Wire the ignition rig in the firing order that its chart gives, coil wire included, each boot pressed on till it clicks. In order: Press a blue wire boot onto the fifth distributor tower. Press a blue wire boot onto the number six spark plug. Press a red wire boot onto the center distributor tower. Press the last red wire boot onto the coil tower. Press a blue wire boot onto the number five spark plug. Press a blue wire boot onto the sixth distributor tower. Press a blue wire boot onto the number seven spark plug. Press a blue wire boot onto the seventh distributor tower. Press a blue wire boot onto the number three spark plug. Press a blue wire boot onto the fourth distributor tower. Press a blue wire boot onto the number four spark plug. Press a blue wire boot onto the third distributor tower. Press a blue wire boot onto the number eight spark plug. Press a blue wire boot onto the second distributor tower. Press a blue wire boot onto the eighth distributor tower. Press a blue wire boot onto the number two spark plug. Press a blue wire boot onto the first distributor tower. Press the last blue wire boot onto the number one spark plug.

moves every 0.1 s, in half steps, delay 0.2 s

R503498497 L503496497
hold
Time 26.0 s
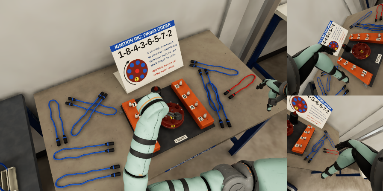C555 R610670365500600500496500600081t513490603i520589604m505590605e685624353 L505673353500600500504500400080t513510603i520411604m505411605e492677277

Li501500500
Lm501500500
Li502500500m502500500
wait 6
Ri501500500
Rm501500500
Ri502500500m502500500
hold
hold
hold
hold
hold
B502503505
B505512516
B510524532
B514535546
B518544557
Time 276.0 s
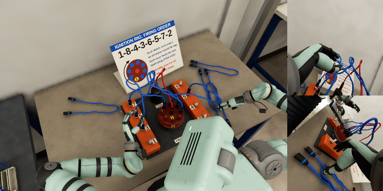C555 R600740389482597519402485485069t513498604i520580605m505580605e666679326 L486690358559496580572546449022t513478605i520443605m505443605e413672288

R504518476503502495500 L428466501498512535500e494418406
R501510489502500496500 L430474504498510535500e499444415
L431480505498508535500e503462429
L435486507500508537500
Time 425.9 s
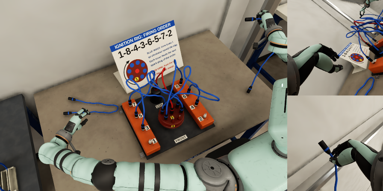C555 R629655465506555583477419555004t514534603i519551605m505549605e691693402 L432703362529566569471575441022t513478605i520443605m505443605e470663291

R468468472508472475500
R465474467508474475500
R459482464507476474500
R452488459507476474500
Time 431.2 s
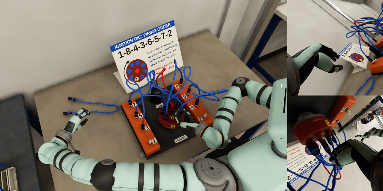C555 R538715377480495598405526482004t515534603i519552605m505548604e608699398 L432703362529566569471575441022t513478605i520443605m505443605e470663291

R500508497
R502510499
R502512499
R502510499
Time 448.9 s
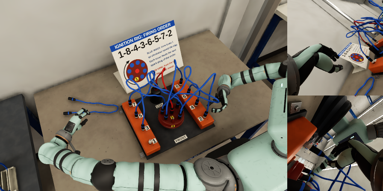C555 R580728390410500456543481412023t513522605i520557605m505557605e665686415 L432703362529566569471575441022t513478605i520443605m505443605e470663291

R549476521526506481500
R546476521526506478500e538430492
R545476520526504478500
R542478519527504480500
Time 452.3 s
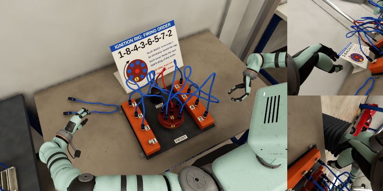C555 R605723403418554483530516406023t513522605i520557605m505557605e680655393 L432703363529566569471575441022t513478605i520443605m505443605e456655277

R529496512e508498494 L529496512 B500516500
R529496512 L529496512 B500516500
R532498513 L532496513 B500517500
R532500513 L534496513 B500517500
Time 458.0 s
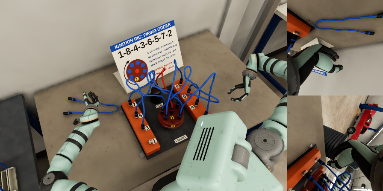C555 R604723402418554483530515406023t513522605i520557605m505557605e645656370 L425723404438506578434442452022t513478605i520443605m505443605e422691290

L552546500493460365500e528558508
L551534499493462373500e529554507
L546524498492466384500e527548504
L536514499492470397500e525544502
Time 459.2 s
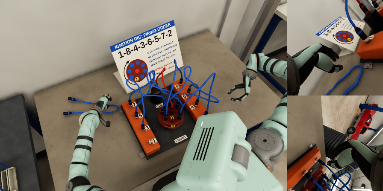C555 R604723402418554483530516406023t513522605i520557605m505557605e645656370 L445740404512587548480550416022t513478605i520443605m505443605e433714291

L505514503
L512530511501500502500
L519536523
L527538532
L523542525500500503500
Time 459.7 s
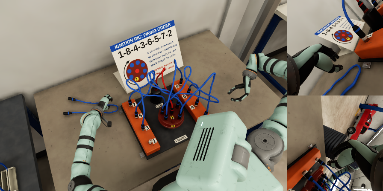C555 R604723402418554483530516406023t513522605i520557605m505557605e645656370 L447745406512586549480550416022t513478605i520443605m505443605e437716294

L515544511
L504536502
L499526496
L496512483
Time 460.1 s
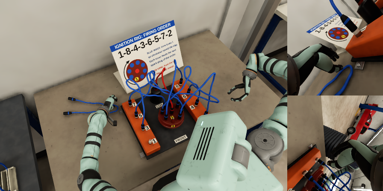C555 R604723402418554482530515406023t513522605i520557605m505557605e645656370 L452755411511587549479550416022t513478605i520443605m505443605e443719299

L493502467
L489498449
L487498435
L488498429t499502500
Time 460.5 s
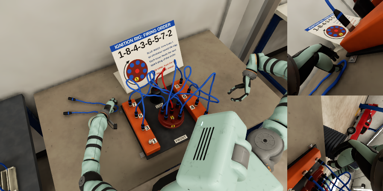C555 R604723402418554482530516406023t513522605i520557605m505557605e645656370 L450758407511587549479550416021t513477605i520443605m505443605e440721292

L491498430
L493496430
L495496429t500503500
L498498429
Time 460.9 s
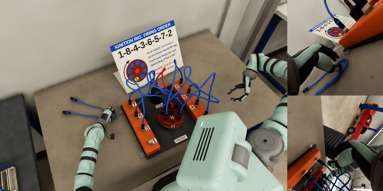C555 R604723402418554483530516406023t513522605i520557605m505557605e645657370 L448758392510587549479550416021t513477604i520443605m505443605e435722277

L501498429
L502498428
L503498429
L505498428
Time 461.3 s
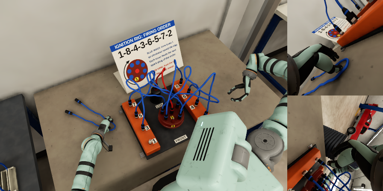C555 R604723402418554482530515406023t513522605i520557605m505557605e644657370 L447757377510587549479550416022t512478604i520443605m505443605e432722262

L505500428
L506498430e501490436
L506498430e503488438
L507498431
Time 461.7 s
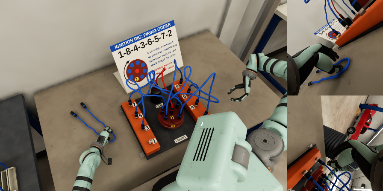C555 R604723402418554483530516406023t513522605i520557605m505557605e644657370 L448758361510587549479550416022t512478604i520443605m505443605e432721247

L507500431
L509500430
L509498430
L509500430
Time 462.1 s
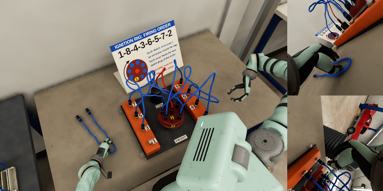C555 R604723402418554483530516406023t513522605i520557605m505557605e644657370 L450757344511587549479550416022t512478604i520443605m505443605e432715233

L507500434t501501501
L506498445
L503496461t501502501
L502486477
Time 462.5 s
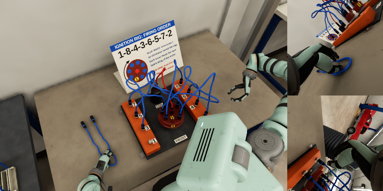C555 R604723402418554483530516406023t513522605i520557605m505557605e644657370 L451758332511587549479550416021t513477604i520443605m505443605e432706222

L502470493
L502450499t500500499e513502481
L502436499t499499499e511498483
L502440499e505494488
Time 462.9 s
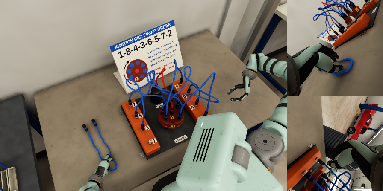C555 R604723402418554482530515406023t513522605i520557605m505557605e644657370 L452753328511587549479550416023t513479605i520443605m505443605e433703219

L502452499
L499472498
L499490498
hold
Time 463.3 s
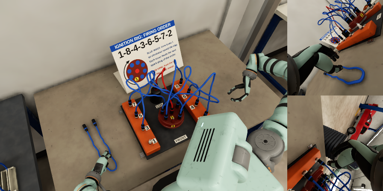C555 R604723402418554483530516406023t513522605i520557605m505557605e644657370 L452742328511587548479550416022t513478604i520443605m505443605e433701216

hold
L494498502497490497500
L485500507495478497500
L477508516493470498500
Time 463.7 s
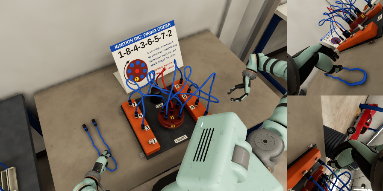C555 R604723402418554483530516406023t513522605i520557605m505557605e644657370 L451742328510587548482549415022t513478604i520443605m505443605e435704216

L471516524492466496500
L465518530491464495500
L462518532491464495500
L459518535491464495500
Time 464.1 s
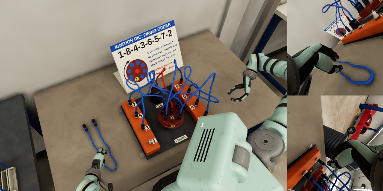C555 R604723402418554483530516406023t513522605i520557605m505557605e644657370 L445745333502590544505544410022t512478604i520443605m505443605e446723220

L457514536491464495500
L456510534491464495500
L454508536491464495500
L454504536491464492500
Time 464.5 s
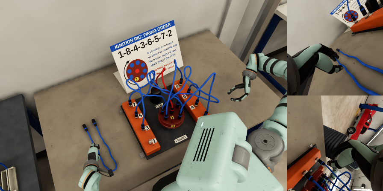C555 R604723402418554483530516406023t513522605i520557605m505557605e644657370 L435749341495593537531537412022t512478604i520443605m505443605e453734233

L454500536491464492500
L456498534492464494500
L459496535492464494500
L457492533492464494500
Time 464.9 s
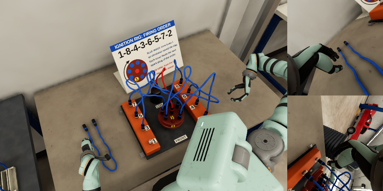C555 R604723402418554483530516406023t513522605i520557605m505557605e644657370 L425750349493595529556528422022t512478604i520443605m505443605e455740250

L459488532494464492500
L463486531494464492500
L465484530494464492500
L468482527494464492500
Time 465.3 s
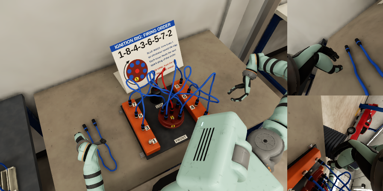C555 R604723402418554483530516406023t513522605i520557605m505557605e644657370 L416749356492597522577520439022t512478604i520443605m505443605e458741268

L469480526495462494500
L475478523495464494500
L480476522495464494500
L484474521495464494500e499470564
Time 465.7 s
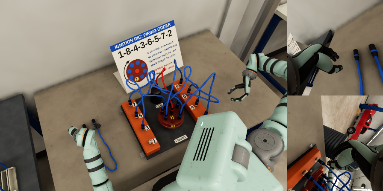C555 R604723402418554483530516406023t513522605i520557605m505557605e644656370 L410745362493599515592512462022t512478604i520443605m505443605e460738285

L487474519496464493500e485466554
L492474515496464493500e488466552
L497472513495464494500e496466551
L505472509496462495500e504466549
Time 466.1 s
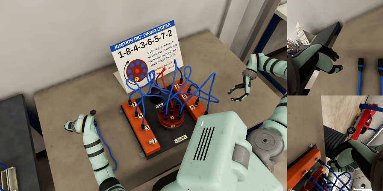C555 R604723402418554483530516406023t513522605i520557605m505557605e645657370 L407741366496599511599505488022t512478604i520443605m505443605e459732297

L511476507496462495500
L517478504496464495500
L521482503496464495500
L527488501497464497500
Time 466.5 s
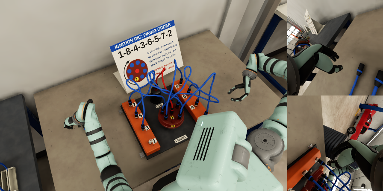C555 R604723402418554483530516406023t513522605i520557605m505557605e645656370 L410736368497600507599501517022t512478604i520443605m505443605e463725308

L533496499497464497500
L533510496496464495500
L527522495496468498500e522486520
L517526496497476500500e505494506
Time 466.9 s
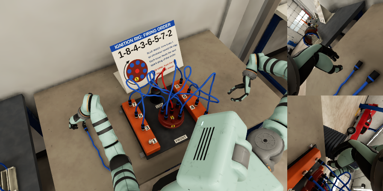C555 R604723402418554483530516406023t513522605i520557605m505557605e645656370 L416736369499600504590499543022t512478604i520443605m505443605e472720317

L507526496499486498500e497498503
L502516496499494498500
hold
hold
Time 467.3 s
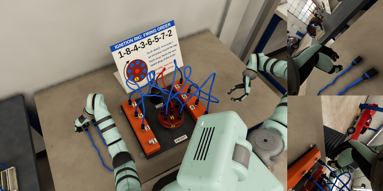C555 R604723402418554483530515406023t513522605i520557605m505557605e645656370 L419741368499600502584500554022t512478604i520443605m505443605e473720317

hold
L499516498
L499538498500498500500
L497550497
L497554497500498500500
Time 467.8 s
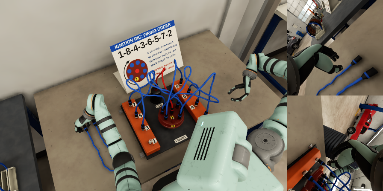C555 R604723402418554483530516406023t513522605i520557605m505557605e645656370 L419744368499600502584500554022t512478604i520443605m505443605e473721316

L499548498
L499540498
L497532497
L500522497
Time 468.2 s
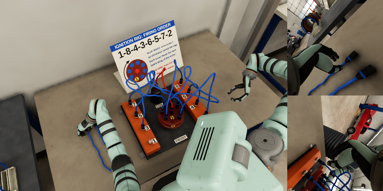C555 R604723402418554483530516406023t513522605i520557605m505557605e645656370 L419756369499600501583500556022t512478604i520443605m505443605e472723314

L500510497
hold
hold
Lt500498500i500502500m500502500
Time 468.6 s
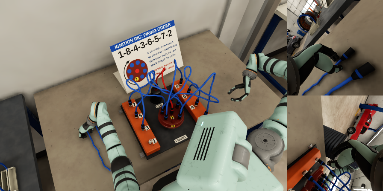C555 R604723402418554483530516406023t513522605i520557605m505557605e645656370 L418760368499600502583500556022t512478604i520443605m505443605e471724313

Lm500501500
Lt501493499i500504499m500503499
Lt501489497i499506498m500505498
hold
hold
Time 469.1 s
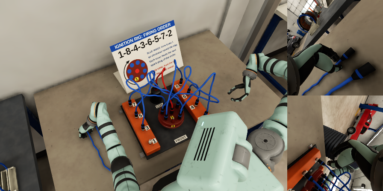C555 R604723402418554483530516406023t513522605i520557605m505557605e644656370 L418760368499600502583500556013t513473603i520447605m505446604e471724313

Li500502500m500502500
hold
Lt500498500
Lt500497500i500502500m500502500
